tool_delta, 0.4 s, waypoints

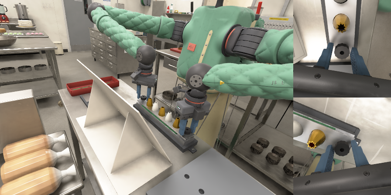R 10 365 683, 0 100 0, -94 0 33, 38. L 177 367 446, 0 100 -1, 94 0 35, 38. Camera 1273, 3 47 88, 100 -7 0

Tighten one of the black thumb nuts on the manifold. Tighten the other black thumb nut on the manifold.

R500500500500500525485 L500500500500500526486
